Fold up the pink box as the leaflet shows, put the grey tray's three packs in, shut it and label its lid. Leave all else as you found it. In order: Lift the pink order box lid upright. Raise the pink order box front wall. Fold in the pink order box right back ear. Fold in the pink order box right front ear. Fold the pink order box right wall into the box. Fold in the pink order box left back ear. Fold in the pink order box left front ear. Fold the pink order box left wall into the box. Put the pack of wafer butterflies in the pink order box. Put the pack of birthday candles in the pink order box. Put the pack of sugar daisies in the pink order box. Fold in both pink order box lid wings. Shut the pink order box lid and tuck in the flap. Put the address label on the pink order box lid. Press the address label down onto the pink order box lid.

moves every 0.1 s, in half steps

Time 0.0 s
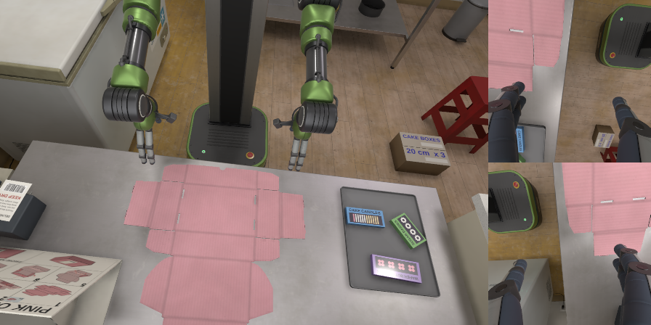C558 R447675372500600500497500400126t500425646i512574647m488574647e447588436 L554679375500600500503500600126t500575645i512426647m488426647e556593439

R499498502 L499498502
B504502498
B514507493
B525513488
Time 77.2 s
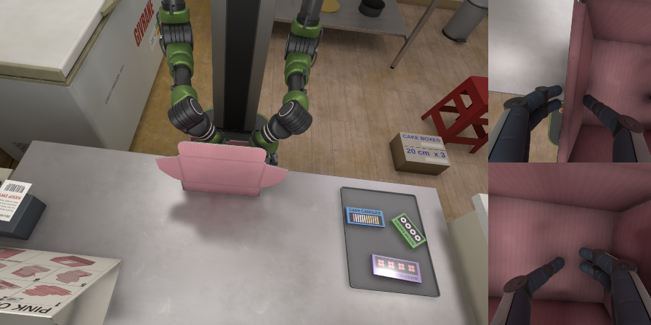C558 R488706368496598479402493484021t500484643i512522647m488522645e456652461 L529702369500599486400500503030t500527645i512481646m488481646e561653461

Lm500502500
Lt500494499i500502500m500502500
Lt500493498i500503499m500503499
Lt500492498i500504499m500503499
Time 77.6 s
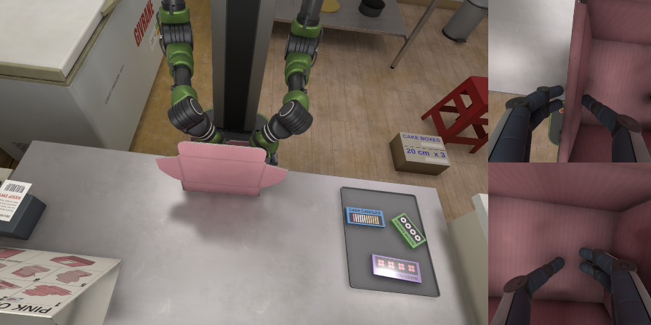C558 R488706368496598479402493484021t500484643i512522647m488522645e456652461 L530702369500599486400500503025t500525645i512483645m488483645e561653461

Lt500491498i500504499m500504499
L502496501t500491498i500504499
L503494499t500490498i500504499m500504499
L503492499t500490497i500504499m500505499
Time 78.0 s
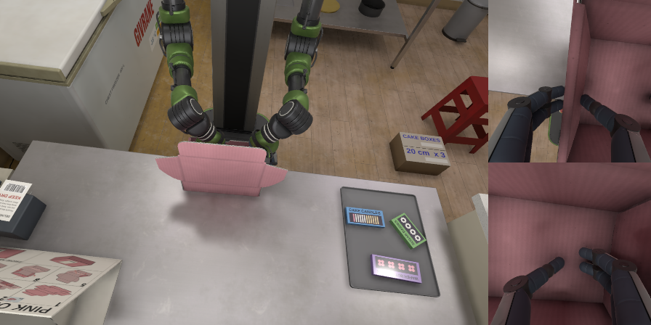C558 R488706368496598479402493484021t500484643i512522647m488522645e456652461 L529702369500599486400500503021t500523645i512486645m488485645e561653461

Lt500489497i500505499m500506499
Lt500489497i500506498m500507498
Lt500488496i500507497m500508497
Lt500487496i500508497m500509497
Lt500486495i500509497
Lt500485495m500510496
Lt500484495i500510497
Lt500483494i500510496m500511495
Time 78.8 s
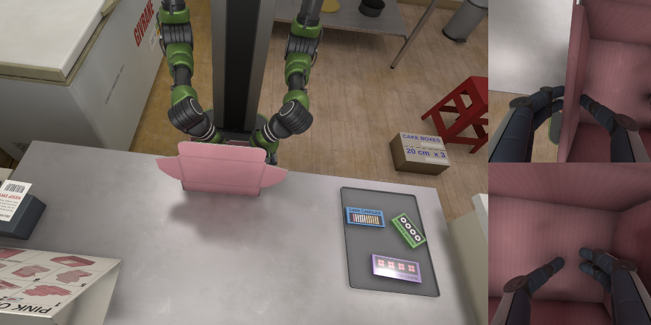C558 R488706368496598479402493484021t500484643i512522647m488522645e456652461 L530701369500599486400500503018t500522644i512487645m488486646e561653461

L502494501t500482494i500511496m500512495
hold
Lt500481493i500512495m500513495
Lt500480492i500513494m500514494
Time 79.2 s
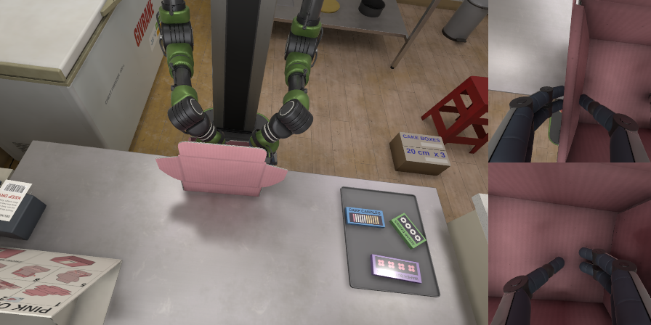C558 R488706368496598479402493484021t500484643i512522647m488521645e456652461 L530701369500599486400500503018t500521645i512487645m488486646e561653461

Lt500479492i500514494m500515494
hold
Lt500478491i500516494m500516493
Lt500478490i500516493m500517492
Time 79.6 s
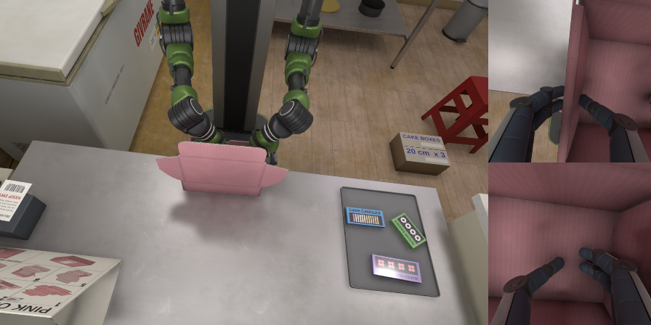C558 R488706368496598479402493484021t500484643i512522647m488521645e456652461 L530701369500599486400500503017t500520644i512487645m488487646e561653461

hold
Lt500476489i500518492m500519491
hold
hold
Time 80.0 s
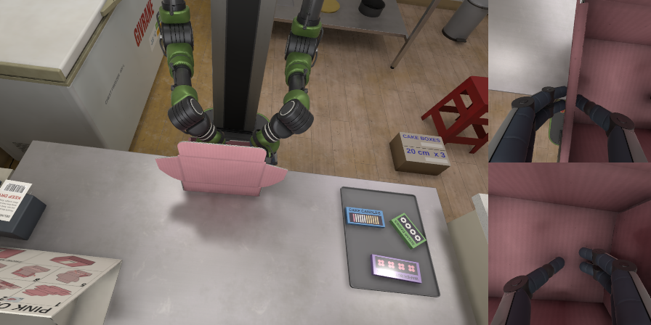C558 R488706368496598479402493484021t500484643i512522647m488522645e456652461 L530701369500599486400501503004t500511641i512490645m488490645e561653461

L498494499t500483493i500518492m500519492
Lt500487495i500518492m500519491
hold
Lt500486494
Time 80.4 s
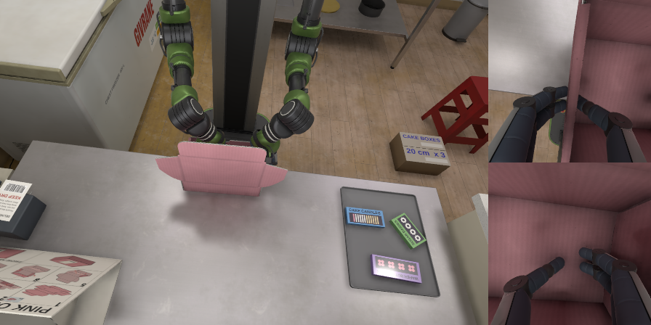C558 R488706368496598479402493484021t500484643i512522647m488522645e456652461 L530701369500599486400501503004t500512642i512491645m488491645e561653461

L496492500
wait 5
L496500499
L496508499
L496516500
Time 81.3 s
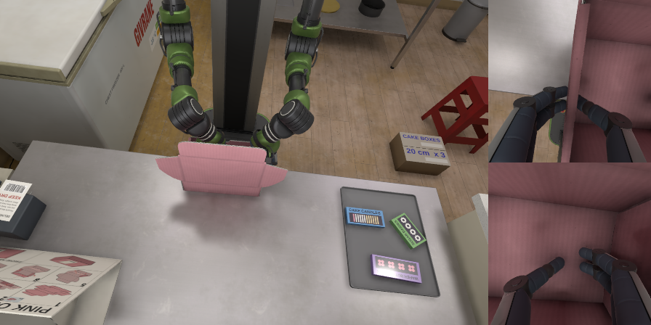C558 R488706368496598479402493484021t500484643i512522647m488522645e456652461 L530701369500599486400501503004t500511642i512491645m488491645e561653461

L496520500
L496526500
L496532500
L496532500t500483491i500515493m500515493
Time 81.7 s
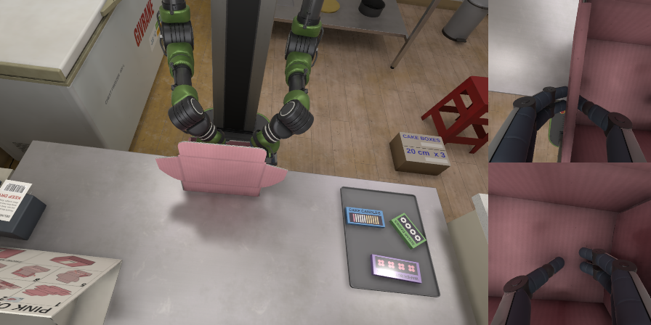C558 R488706368496598478402492484021t500484643i512522647m488522645e456651461 L530702369500599485400500503003t500511642i512491644m488491644e561653461

hold
hold
hold
hold
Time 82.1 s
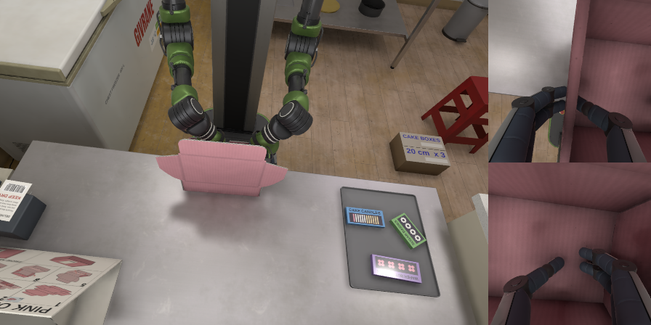C558 R488706368496598478402493484021t500484643i512522647m488522645e456651461 L530703369500599485400500503003t500510640i512490644m488489644e561653461

R499476504 L499512502t500486494
R498430506504502500500t500493502 L499500502
R491378514511502504500t500493502i500501500m500501501 L499498502
R474348522518504509500t500495501i500503500m500502500
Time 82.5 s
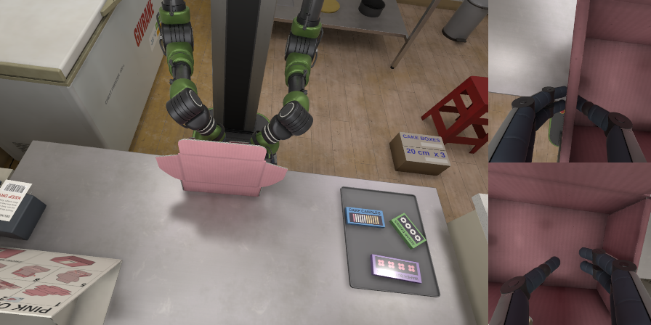C558 R488695369496598481402493484029t500476645i512523647m488523647e456652461 L530703369500599486400500503004t500510641i512490645m488489645e561653461

R431366536513508511500t500496500m500503500
R383400544505514508500i500503500
R347442549493518506500
R332470550483522504500 L498502499
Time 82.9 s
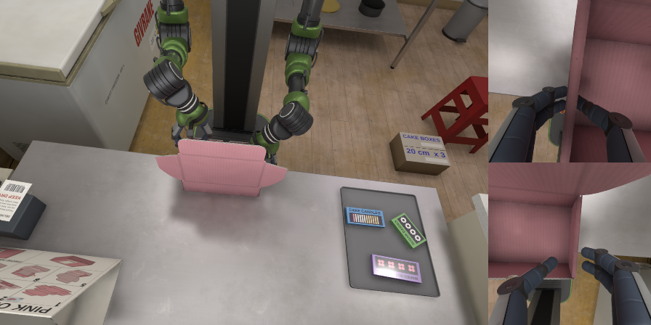C558 R471680375491598484401489491035t500473645i512526647m488526647e454652462 L530702369500599486400500503004t500511641i512490645m488490645e561653461

R329488551477524504500 L496502482500502500500
R329498551473526505500 L495502457
R331498552468528505500 L495502438500504500500t500484492m500516493
R331496552466530504500 L495502428500504500500
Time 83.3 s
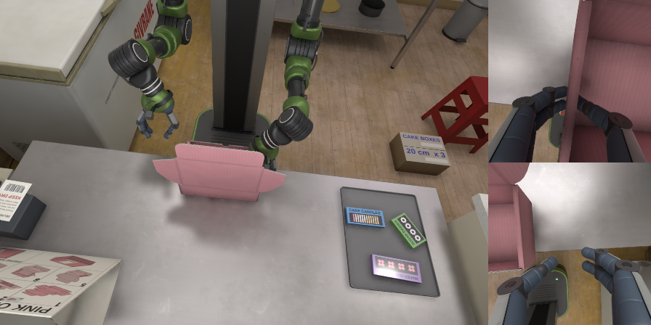C558 R445679381487595471401488506035t500473645i512526647m488526647e452653476 L529702363500599486400500504004t500511641i512490645m488490645e560652456

R331494552464532504500 L496502424500506500500
R330492554464534504500 L496502426
R332492555464536504500 L496502437500504500500
R337494554466536506500 L497502450t500488494i500512495m500513495
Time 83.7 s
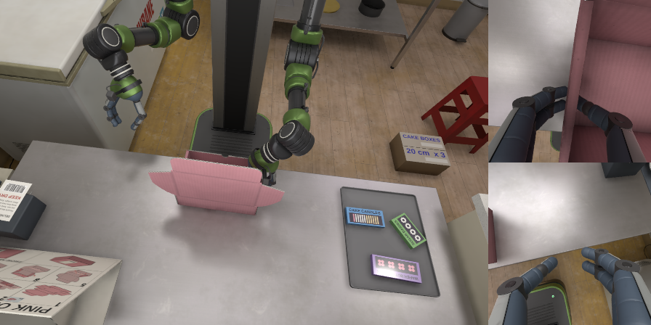C558 R419678388480588457404490525035t500473645i512526647m488526647e456653486 L529702352499599486400500507004t500510641i512490645m488489645e559649445

R357494547470532506500 L499502468500502500500t500496499i500504499m500504499
R385496538476526506500 Lt500501500i500499500m500499500
R426496526485518505500 Lt500502500i500498500m500498500
R460498515 L500498500t500503500i500497500m500497500
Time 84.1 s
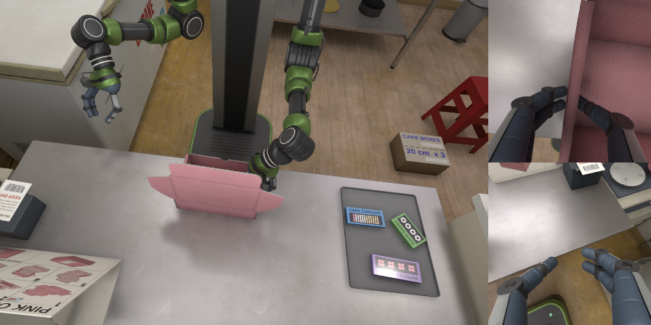C558 R402677393472582450408492538035t500473645i512526647m488526647e459653487 L529703349499599487400500507008t500513642i512488645m488487645e558648440

R485498507497506503500 L500482500t500504500i500496500m500496500
L499454502499500502500t500506501i500493500m500494500
L502402507495500509500t500516503i500484501m500485501
L510360519488498515500t500524503i500477501m500478501
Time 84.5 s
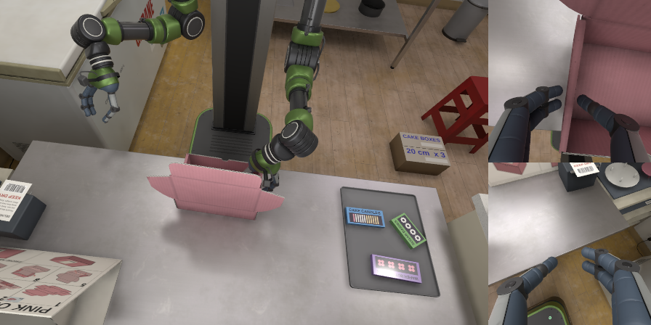C558 R400677394471581450409492540035t500473645i512526647m488526647e460653487 L528694349497599485400498507028t500523644i512478646m488478646e558648440

L544362553482494519500t500528503i500473501m500473501
L586394590478488518500t500519501
L625442611477484511500
L646474612477480504500i500495500
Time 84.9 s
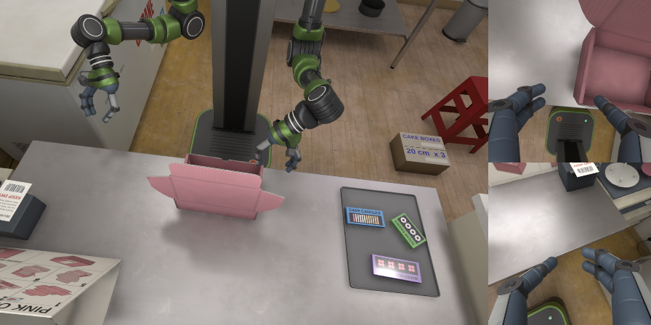C558 R400677394471581450409492540035t500473645i512526647m488526647e460653487 L541678360490596473400491502073t500546645i512456646m488455647e562652454

L653490611477476500500
L650492607478474496500t500501500
L629492595481474495500
L603492579485478494500
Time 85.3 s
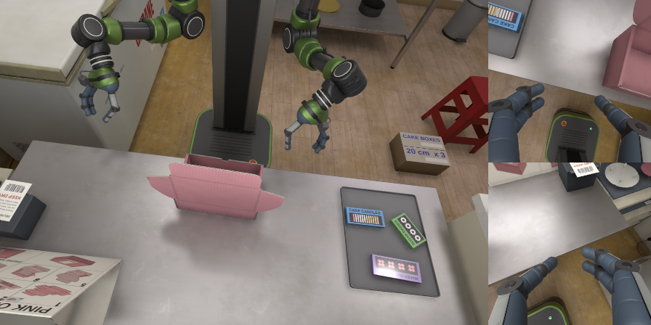C558 R400677394471581450409492540035t500473645i512526647m488526647e460653487 L563677376495592462401491490075t500547645i512454647m488454647e561653476

R499500502 L566496552489484496500
L536498529
hold
L507500505
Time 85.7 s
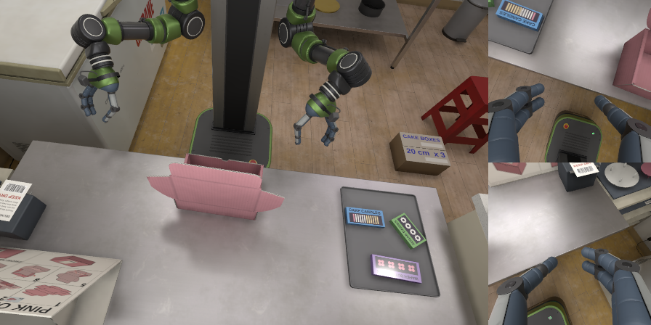C558 R400677394471581450409492540035t500473645i512526647m488526647e460653487 L569677380499591458401492486075t500547645i512454647m488454647e558653483

L503500503501500498500
hold
hold
B501500500
B509504500
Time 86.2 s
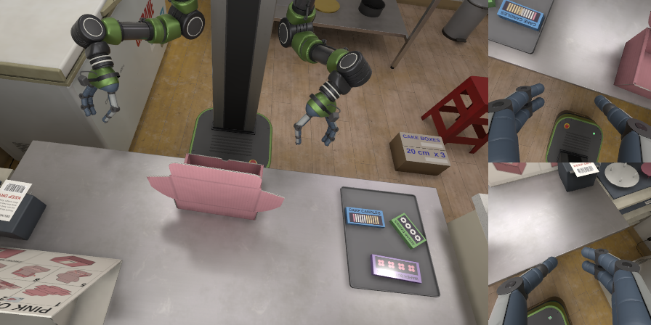C558 R400677394471581450409492540035t500473645i512526647m488526647e460653487 L569677380499591458401493486075t500547645i512454647m488454647e558653483

B522510500
B534514500
B537515499
B529512499
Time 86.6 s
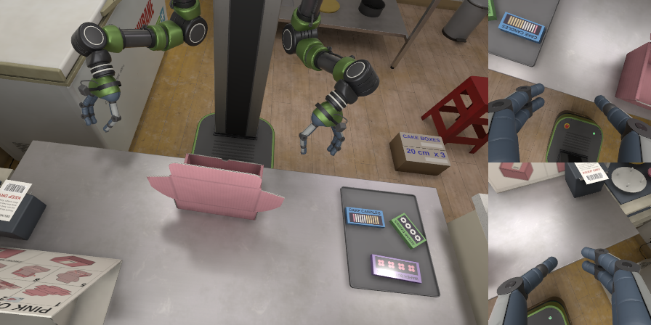C558 R404677382471581450409492540035t500473645i512526647m488526647e464653475 L573677368499591458401493486075t500547645i512454647m488454647e562653471

L500500500 B514506500
hold
hold
hold
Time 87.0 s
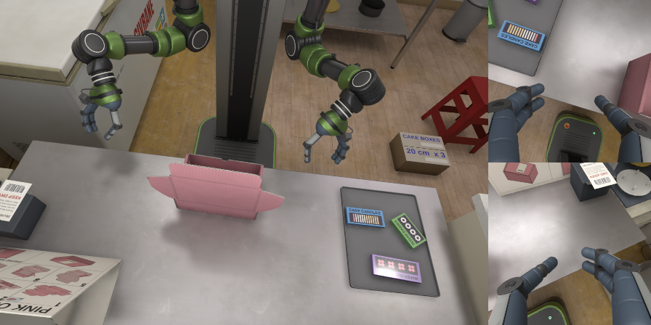C558 R406677379470581450409492540035t500473645i512526647m488526647e466653472 L574676365499591458401493486075t500547645i512454647m488454647e563652468

hold
hold
hold
hold
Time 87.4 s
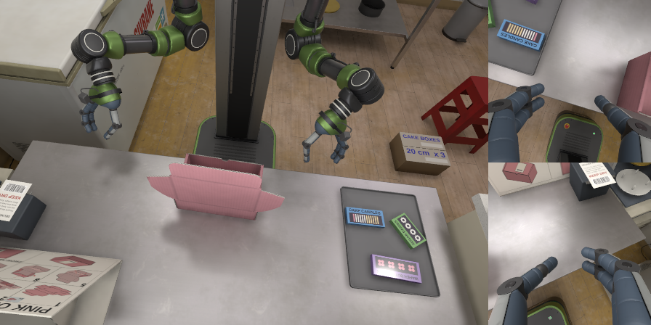C558 R405677378471581450409491540035t500473645i512526647m488526647e465653472 L574677364499591458401493486075t500547645i512454647m488454647e563653468

hold
hold
hold
hold
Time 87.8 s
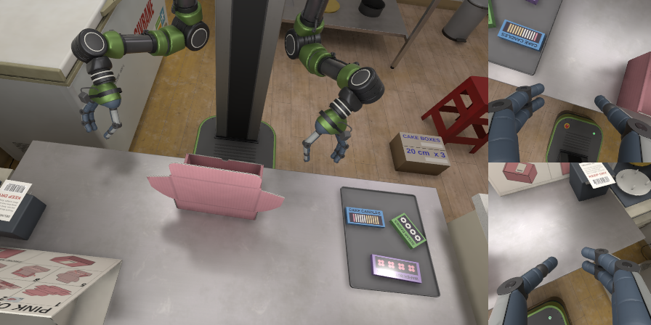C558 R405677378471581450409492540035t500473645i512526647m488526647e465653472 L574677365499591458401493486075t500547645i512454647m488454647e563653468

hold
hold
L529506457504478500500t500501500i500499500m500499500
L556512412509456499500
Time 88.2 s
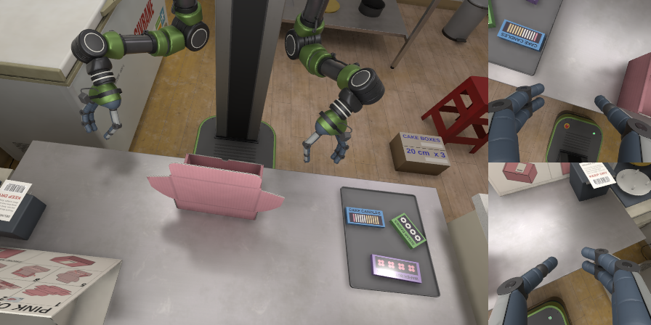C558 R405677378471581450409492540035t500473645i512526647m488526647e465653472 L575677364500591459402493484076t500547645i512454647m488454647e563653467

L580518372511438500500
L590520356513430500500
L594522352511428500500
L597520350510426497500
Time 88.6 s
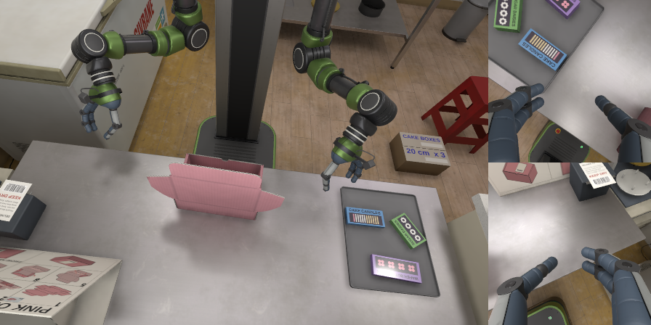C558 R405677378471581450409492540035t500473645i512526647m488526647e465653472 L588681343513594468413495452077t500548645i512454647m488454647e570653449

L597518350510426497500
L599518351508426496500
L597518350505426498500
L599518351503426497500
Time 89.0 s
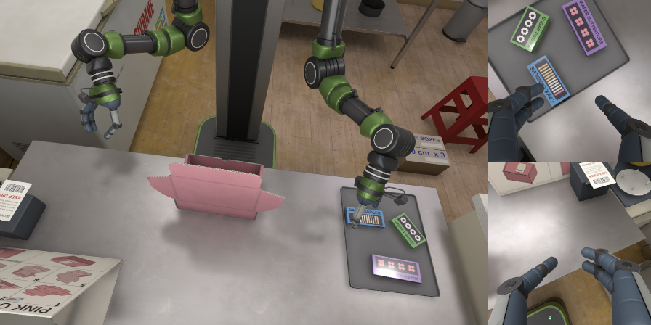C558 R405677378471581450409492540035t500473645i512526647m488526647e465653472 L604684321524595481438500422077t500548645i512454647m488454647e577648426

L599516351501426496500
L597514355499428497500
L585510376497438497500
L571506403495450496500
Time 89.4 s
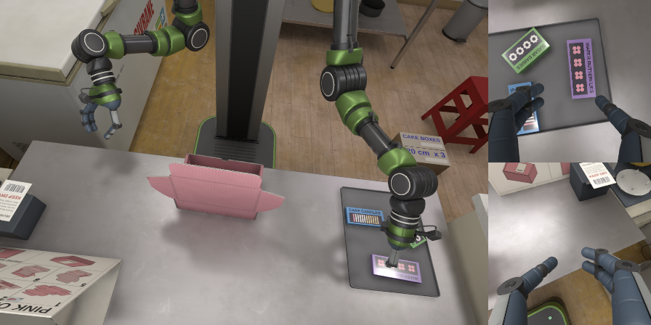C558 R406677378471581450409492540035t500473645i512526647m488526647e465653472 L619687299530595493472501404077t500548645i512454647m488454647e583636403

L546502440
L524500471
hold
L503498499498498499500
